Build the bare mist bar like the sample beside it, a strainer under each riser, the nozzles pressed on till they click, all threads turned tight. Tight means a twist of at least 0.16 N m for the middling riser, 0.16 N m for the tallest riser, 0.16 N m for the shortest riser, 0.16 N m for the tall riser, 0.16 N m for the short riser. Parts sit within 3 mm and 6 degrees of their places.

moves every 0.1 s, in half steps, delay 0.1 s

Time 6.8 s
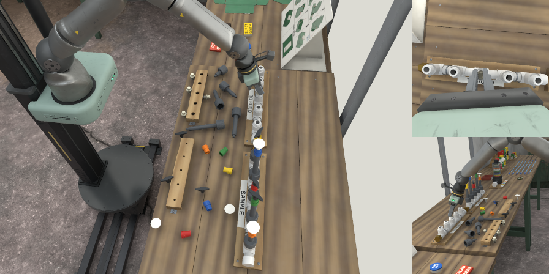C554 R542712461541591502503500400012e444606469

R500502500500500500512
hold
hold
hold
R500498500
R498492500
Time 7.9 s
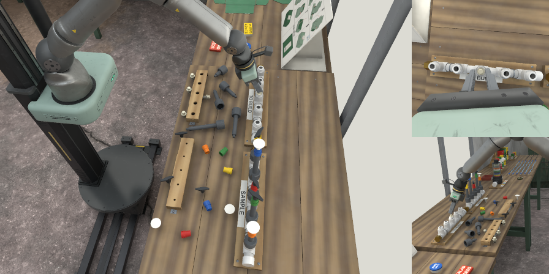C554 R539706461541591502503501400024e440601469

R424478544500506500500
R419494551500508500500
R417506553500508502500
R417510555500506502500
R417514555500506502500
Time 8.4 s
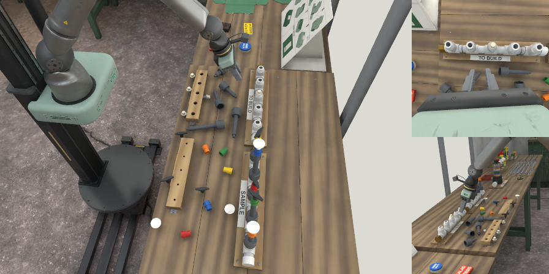C554 R519701473541591500498501400024e426589478

R417518555500506500500
R419522555500506500500
R421524553500506502500
R421526553498506502500
R423532553498508500500
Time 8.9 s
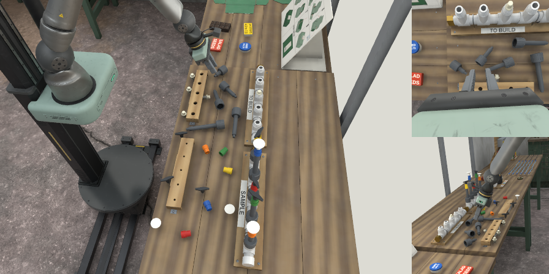C554 R494707490541591497491501400024e412583494

R425540552500508500500
R430544548500506502500
R449544534500504502500
R470540521500504500500
R489524507
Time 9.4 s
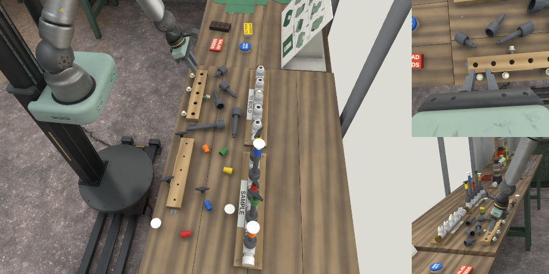C554 R477718502540591494486500401024e408587507

hold
R500500500
hold
R500502500
R500516500
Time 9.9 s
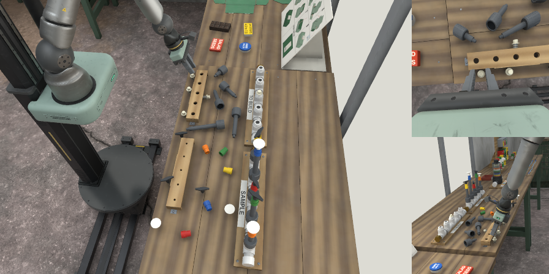C554 R476720503540591494485500401024e408588507

R500530500
R502530502
R500520500
R500510500
R500506500
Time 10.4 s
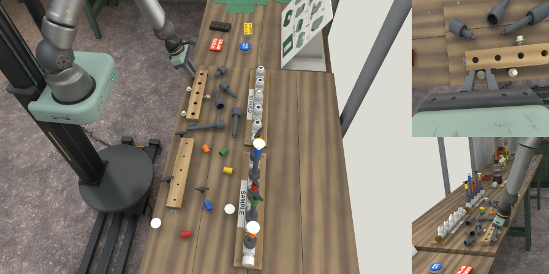C554 R476726503540591494485500401024e413591508

hold
hold
R500500500500500502477
hold
hold
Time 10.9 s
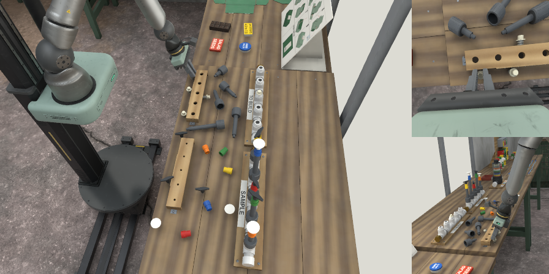C554 R476727503540592494485500401011e414591508

hold
R500496500
R500484500
R502464500
R514434499500496500500
R530412499500492500500
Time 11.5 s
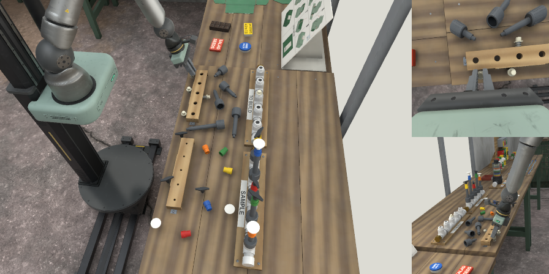C554 R477721503540592494485500401011e408587506

R551410496500486500500
R571420494500482502500e496478459
R587434492500480502500e519492464
R595446492500480500500
R599458491500480500500
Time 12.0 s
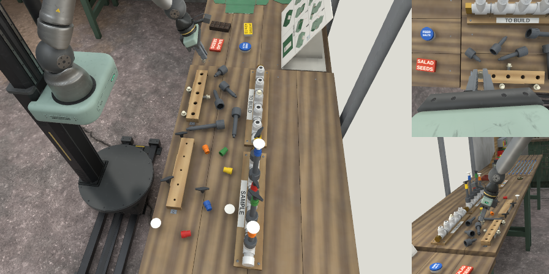C554 R492701502539592499499500400011e406582498

R603468491500480500500
R607478491502480498500
R607486491502480498500
R607496491500480498500
R607510491500480498500
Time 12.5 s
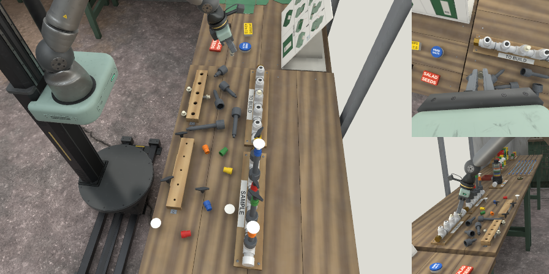C554 R524692498538592508520500402011e427592488

R603530493502480498500
R591546492502482498500
R561552495500486496500
R530550499500490496500
R510530501500494498500e514522499
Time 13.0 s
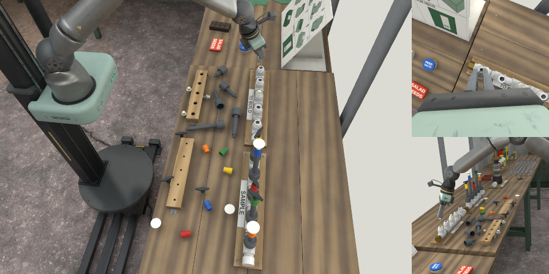C554 R546702496538591514536500407011e444609482

R502510502e504508504
Re500500504
hold
R500502500
R500508500
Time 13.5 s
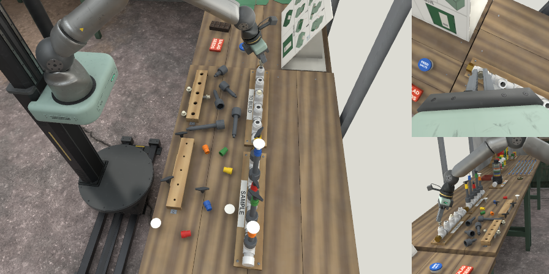C554 R547705496538591515537500407011e444610483

R498514500502502502500
R498520500
R500520500500502500500
R500520500
R500518500
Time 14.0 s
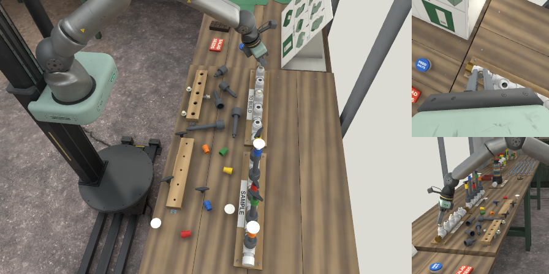C554 R546709496537592515536501407011e446612483

R500514500
R500510502
hold
R500502500
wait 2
R500502500500500500513
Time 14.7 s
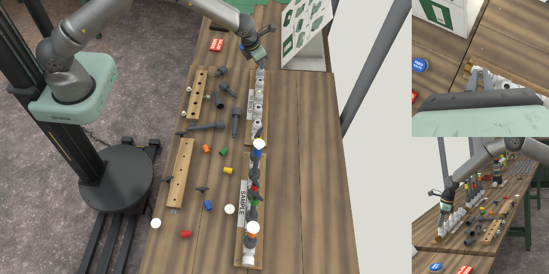C554 R546712496538591515536501407011e446613483

hold
hold
hold
R498494500
R496484498
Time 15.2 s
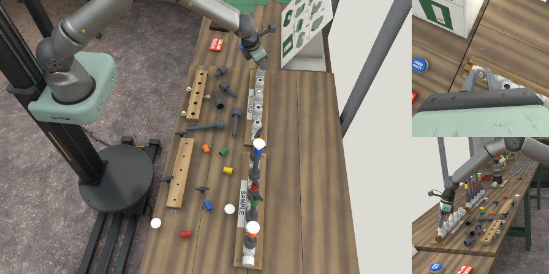C554 R546712496537591515536501407024e446613483

R492472495
R486462495
R465458491500508502500
R431462484500520502500
R407476480500528502500
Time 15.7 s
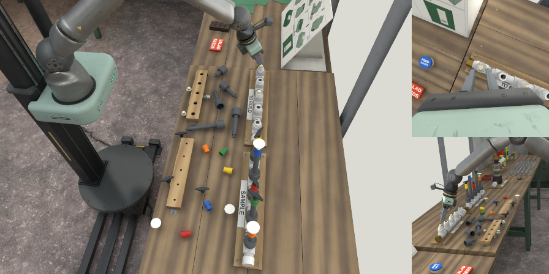C554 R538702494538592512529501404024e438601483

R395492479500532504500
R393506479498532504500
R393514479498530502500
R395520479498532502500
R395522481498532502500
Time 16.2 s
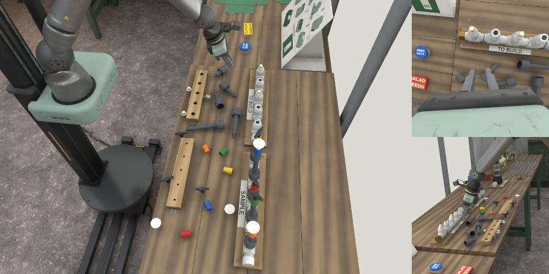C554 R509703489538592500500500400024e420587490

R395526483498532500500
R397530481500532500500
R399538481500530500500
R403546481498530498500
R421548485498528498500
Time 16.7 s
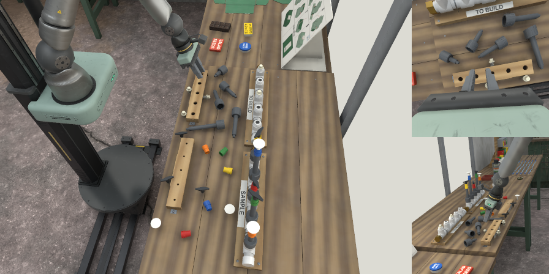C554 R480713484538592489470500404024e409583499

R449546491498522498500
R472536494498514498500
hold
hold
hold
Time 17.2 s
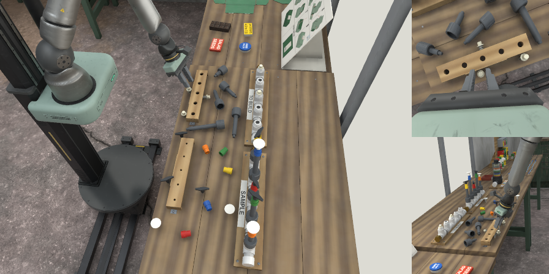C554 R473720483538591483460500408024e410586503

hold
hold
R500518500502500502500
R500534500
R502532498
R500520502
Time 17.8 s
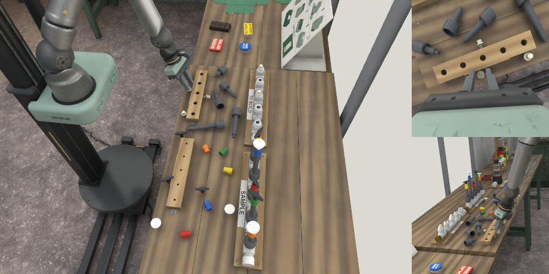C554 R473725483537591484460500408024e415589502

R500512500
R500506500
hold
hold
R500500500500500500476
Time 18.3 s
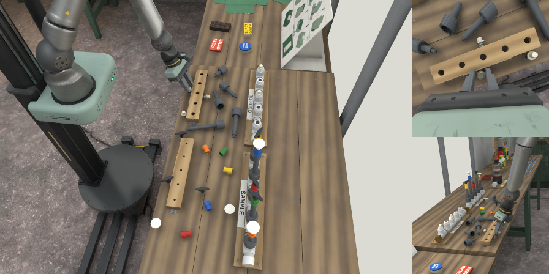C554 R473727483537592484460500408024e417590502

hold
hold
hold
R500496500
R500484500
R502464500500498500500
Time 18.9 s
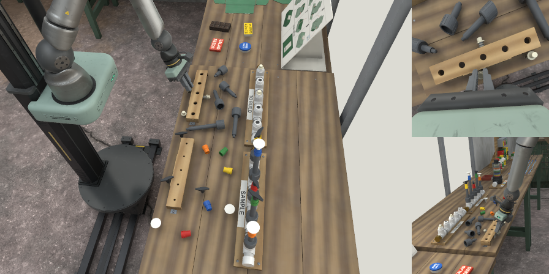C554 R473726483537592484460500408011e415589502

R514434499500492502500
R530412499500486502500
R552410499500476504500
R573420496500468504500e490476457
R587434494502466504500e516488451
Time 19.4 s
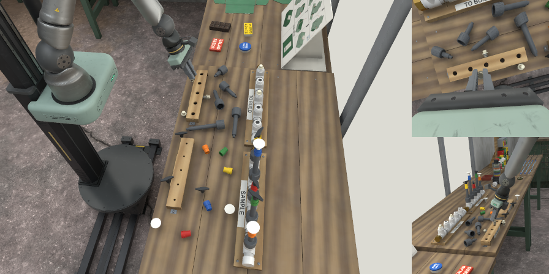C554 R480708483537592488471500404011e405581498

R595446498502464502500
R601458497500464500500
R605468495502464500500
R607476495502464500500
R609486495502464498500
